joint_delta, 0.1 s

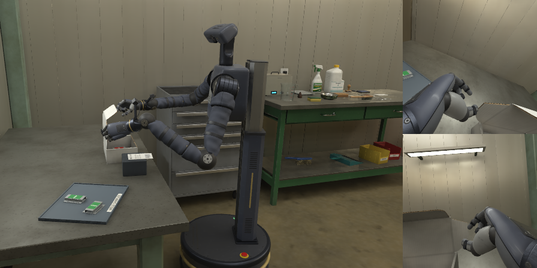R joints 31 53 -43 100 20 -3 81, 627 -181 202, 45 75 -48, 81 -13 56, 14, tips 15 26 124, 15 67 125, 6 43 74, -10 41 66, -21 39 60. L joints 12 23 -1 114 28 -56 72, 609 222 195, 53 -71 -47, -80 -60 0, 14, tips 15 -26 125, 15 -67 125, 6 -44 74, -10 -40 67, -22 -39 60. Torso joints 660. Base. Camera 249 1751 632, -5 -96 -27, -100 4 3

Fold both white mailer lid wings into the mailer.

R685561287453603538569501t500500500i500500500m500500500r500500500l500500500 L500500500500501500500501t500500500i501500500m500500500r500500499l501500500 B500500500
